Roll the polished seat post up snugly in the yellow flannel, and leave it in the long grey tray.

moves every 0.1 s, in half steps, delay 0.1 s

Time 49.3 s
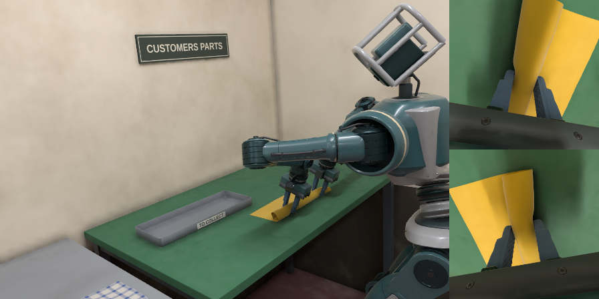C513 R586640623484597516570523433029e651559656 L549640586483597515430477568029e518565518

R495500507445500442500e467532491 L492500504443498443500
R497498505444500444500 L495498504447498443500
R499498502455500456500 L499496504459498454500
R498498499471500472513 L502496501474498472513
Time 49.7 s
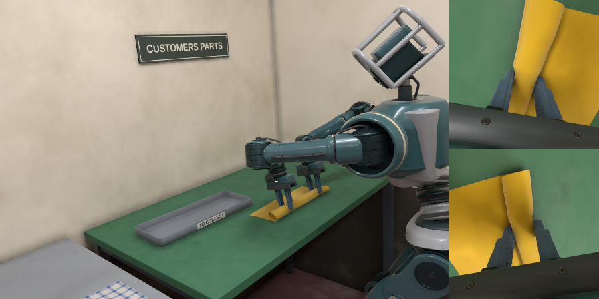C513 R585640624523595478568468434029e642566653 L548639587523595477432532566029e522570528

R500498497486500488500 L502498501489500488500
L500500500497500498500
hold
R500500503510500507505 L500500500509500509505
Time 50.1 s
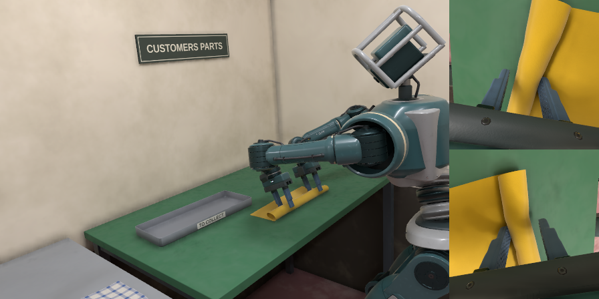C513 R585640624528592472566461436042e640567652 L548639588528592472434540564042e523571530

R499496504531500529500 L498498499528500530500e480468462
R500494503547500548509 L496496499544500548509
R501498498552500554500 L499498502551502556500
R500502500552500554495e530472509 L499502502554502555495e491464467
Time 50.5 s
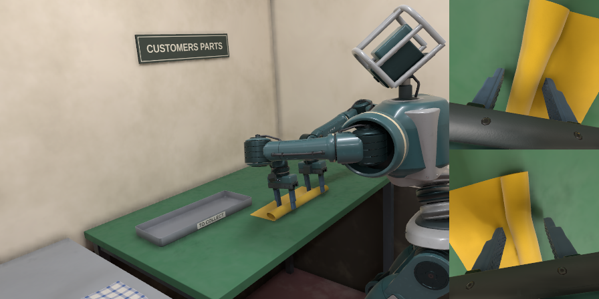C513 R585639624504600498572496431056e647562654 L548639587502600496428505569056e520566524

R497504500542500544500 L500502503545502544500
R496504499529500532471 L500502503531500529472
R496504502515500518500 L498504503516500516500
hold
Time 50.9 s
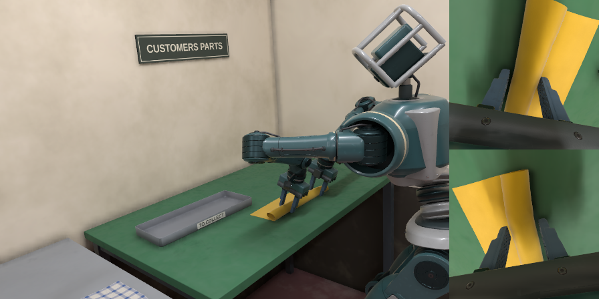C513 R584640624473593526567537435033e651560656 L548639588473593525433463565033e518562519

L500502500
R500502500
R498504503485500482500 L497504500484500484500
R497504505464500460493 L494504501462498464493
